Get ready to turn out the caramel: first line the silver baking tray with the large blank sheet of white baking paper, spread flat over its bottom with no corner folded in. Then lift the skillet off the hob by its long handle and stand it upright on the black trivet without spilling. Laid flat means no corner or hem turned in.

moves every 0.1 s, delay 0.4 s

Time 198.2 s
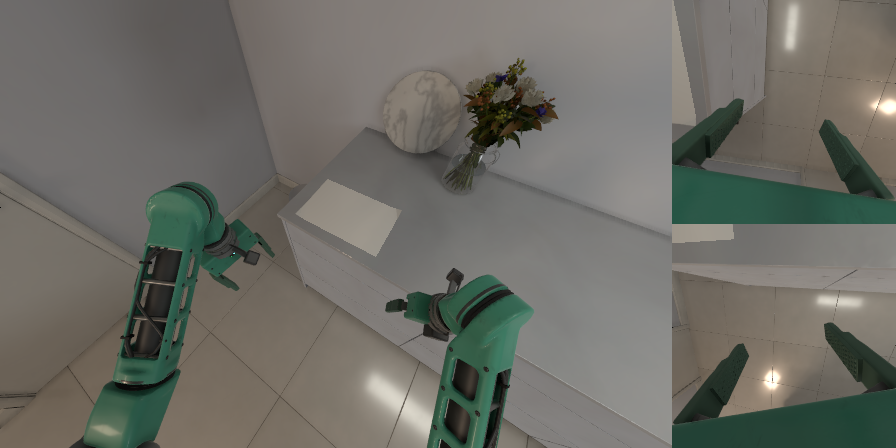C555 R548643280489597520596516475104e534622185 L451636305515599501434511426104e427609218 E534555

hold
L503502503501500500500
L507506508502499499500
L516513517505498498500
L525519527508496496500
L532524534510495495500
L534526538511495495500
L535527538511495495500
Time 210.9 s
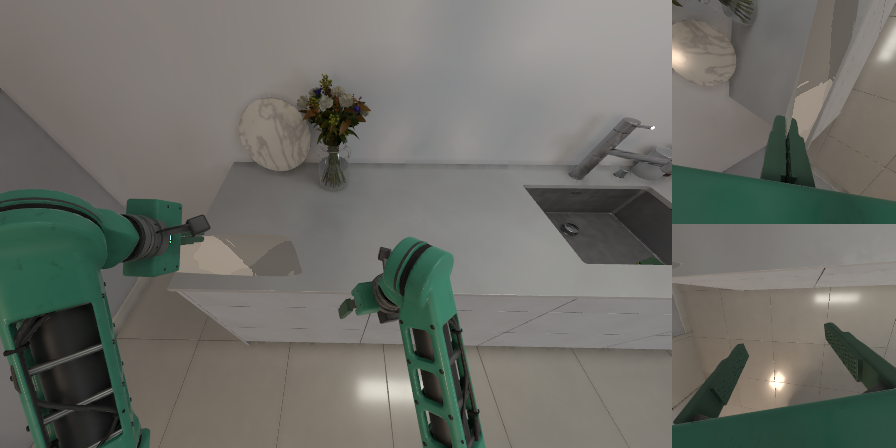C550 R520634294481597513596516522104e549619206 L434595318502579562498562422001e437610210 E506550

L500500500 B507466442
B509464439
B512462435
B514461432
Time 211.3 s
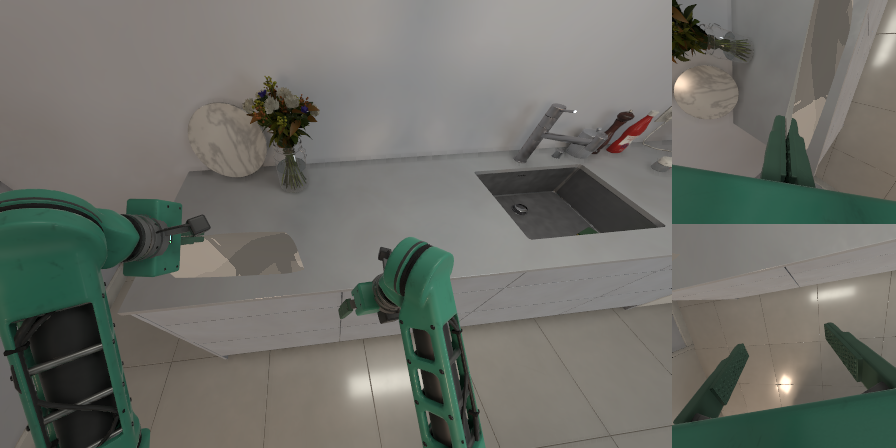C550 R520634294481597513596516522104e548619206 L434595318502579562498562422001e436610209 E506550

B515459428
B515457425
B515456423
B515454420
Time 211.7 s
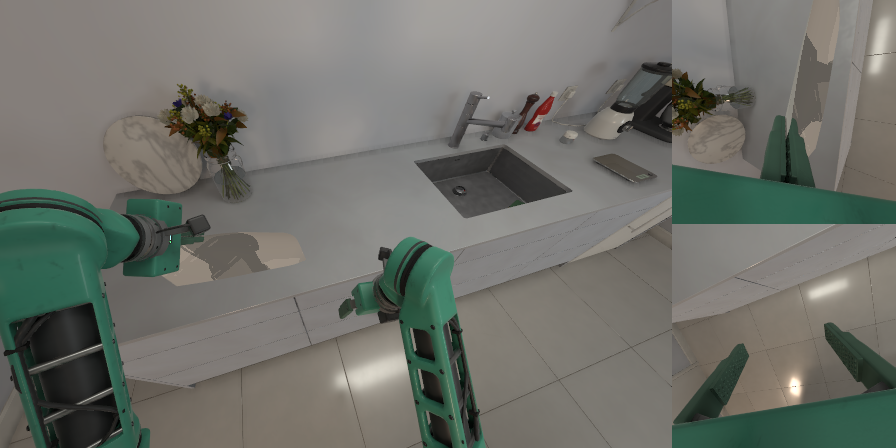C550 R520634294481597513596516522104e548619206 L434595318502579562498562421001e435610208 E506550

B516453419
B516451416
L501500500500500500500 B516451415
B516450414
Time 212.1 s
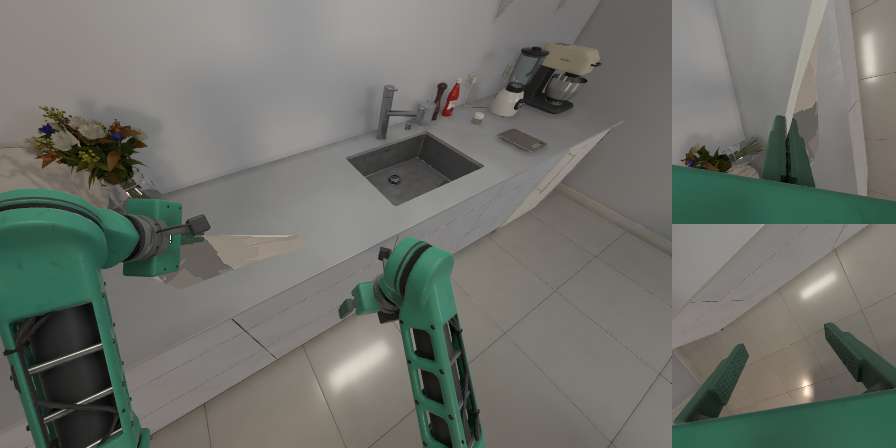C550 R520634294481597513596516522104e547619206 L434595318502579562498562421001e435610208 E506550

B517450412
B517450412
B517449412
B517449412
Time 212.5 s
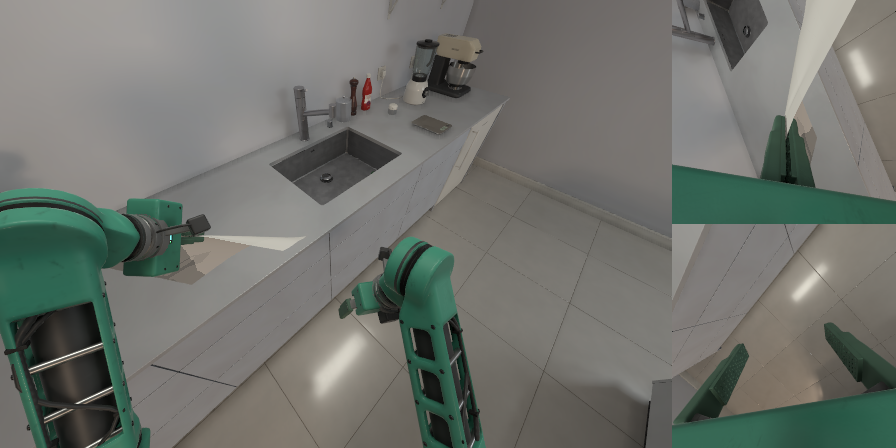C550 R520634294481597513596516522104e547619206 L434595318502579562498562421001e435610208 E506550

B517449412
B517450413
R499500499 B517450414
B516451415
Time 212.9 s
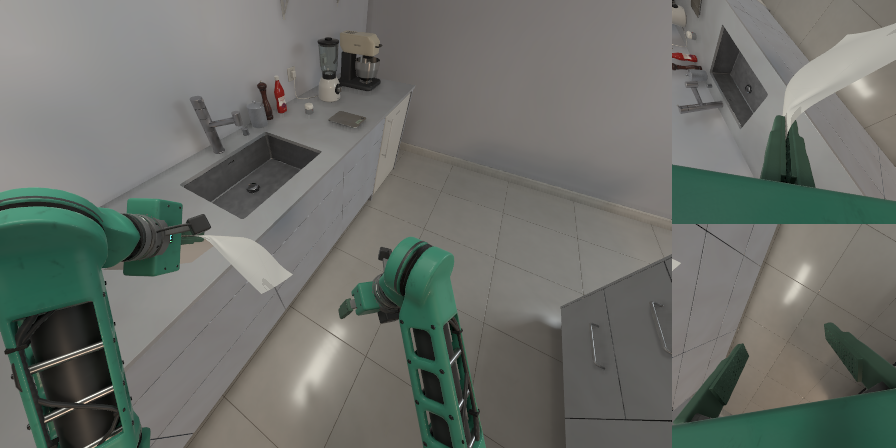C550 R520634294481597513596516522104e547619206 L434595318502579562498562421001e434610208 E506550

B516452417
B516454419
B515455421
B515457425
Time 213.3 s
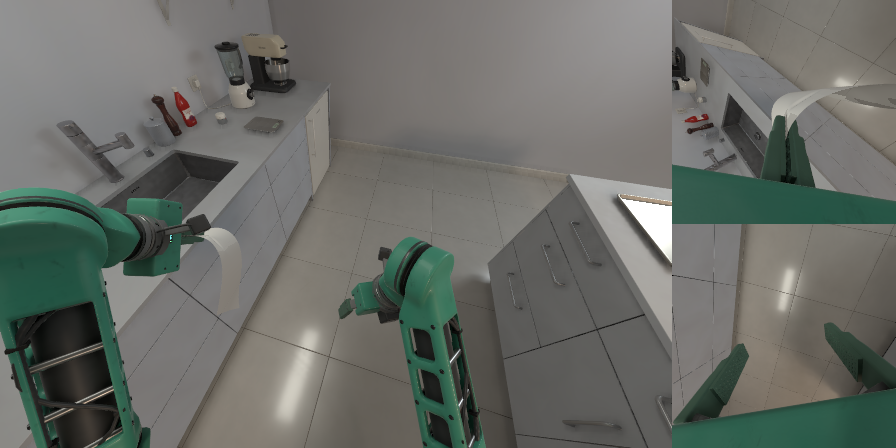C550 R520634294481597513596516522104e547619206 L434595318502579562498562421001e435610208 E506550

B515458427
B514460430
B513461433
B513464437
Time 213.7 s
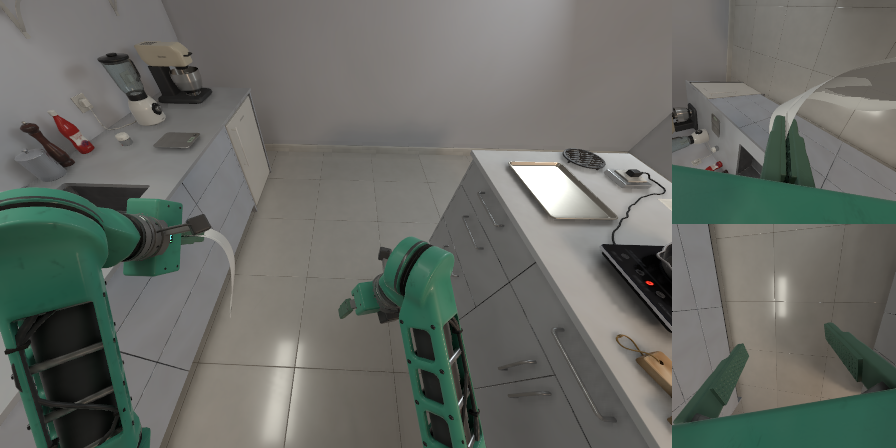C550 R520634294481597513596516522104e547619206 L434595318502579562498562421001e435610208 E506550

B513466440
L499500500 B512468444
B511470448
B510473452
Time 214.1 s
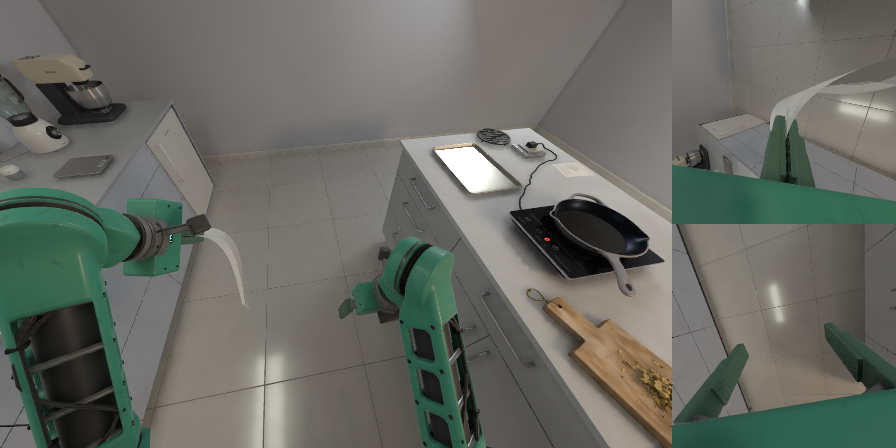C550 R520634294481597513596516522104e548619206 L434595318502579562498562421001e435610209 E506550

B509476457
B508479462
B507481467
B506484472
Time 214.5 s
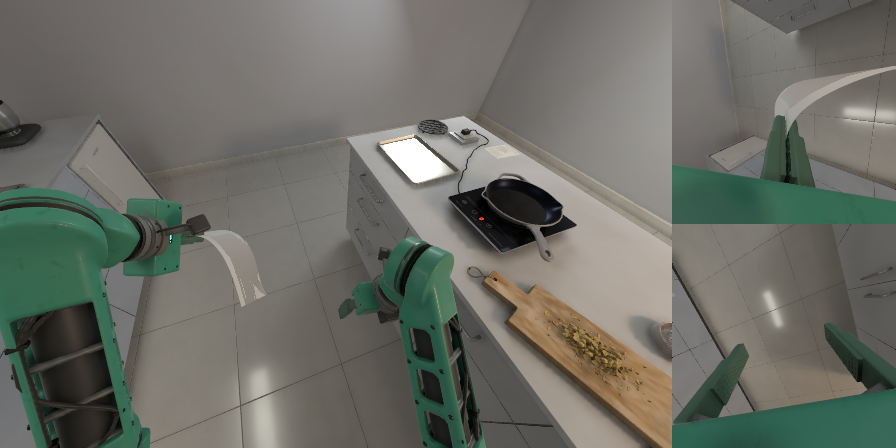C550 R520634294481597513596516522104e548619206 L434595318502579562498562421001e436610209 E506550

B505487477
B504490482
B503493487
B502496493
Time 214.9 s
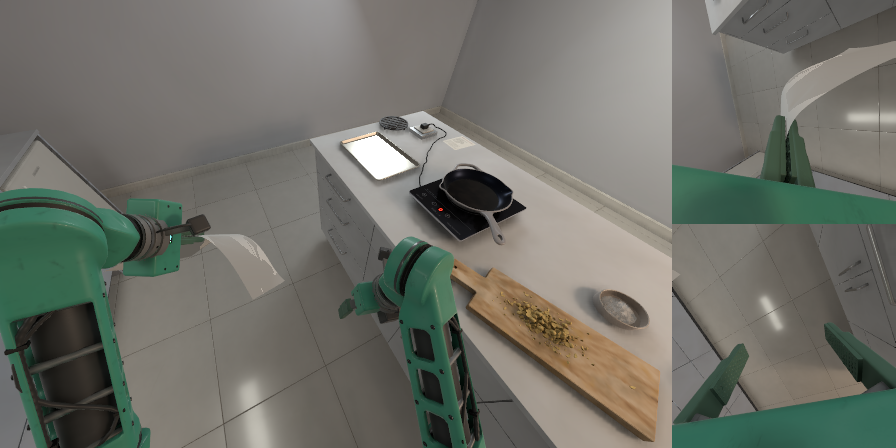C550 R520634294481597513596516522104e549619206 L434595318502579562498562421001e437610210 E506550

hold
hold
hold
hold
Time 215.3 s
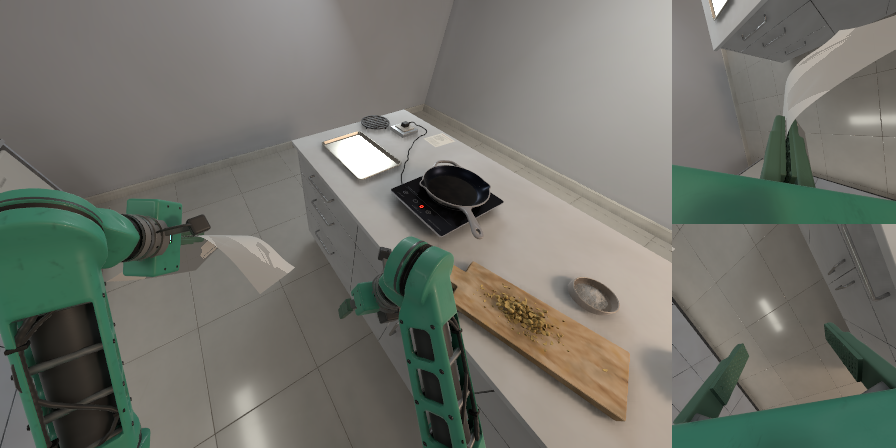C550 R520634294481597513596516522104e550619206 L434595318502579562498562421001e438610210 E506550

hold
hold
hold
hold
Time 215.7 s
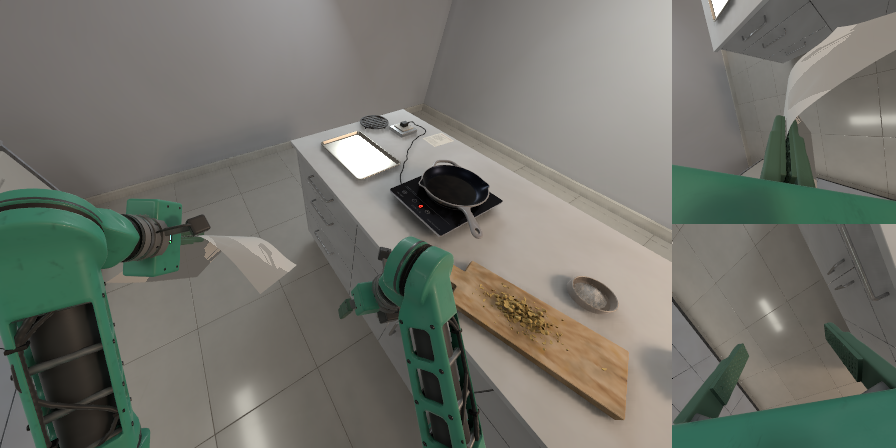C550 R520634294481597513596516522104e550619206 L434595318502579562498562421001e438610211 E506550

hold
hold
hold
hold
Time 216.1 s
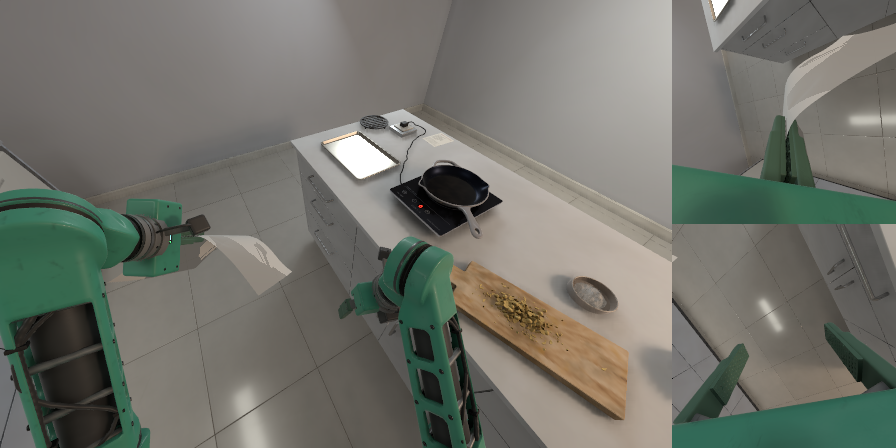C550 R520634294481597513596516522104e550619206 L434595318502579562498562421001e438610211 E506550

hold
hold
hold
hold
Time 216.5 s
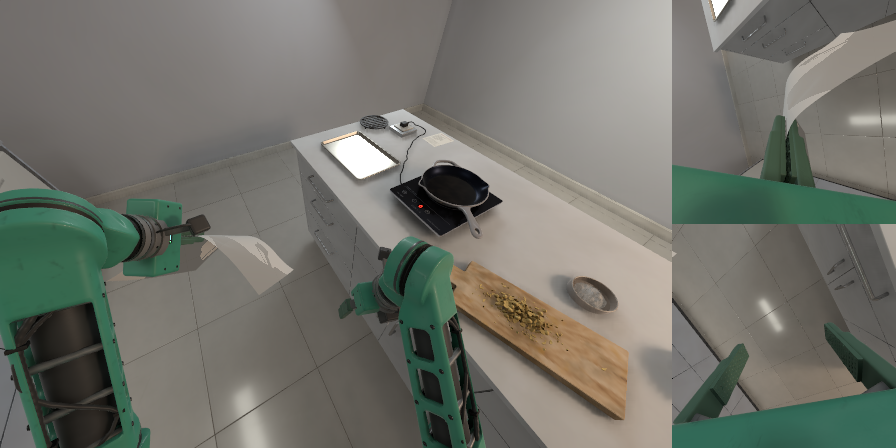C550 R520634294481597513596516522104e550619206 L434595318502579562498562421001e438610211 E506550

B502501499
B506502496
B513505493
B520508490
B526511486
B532514482
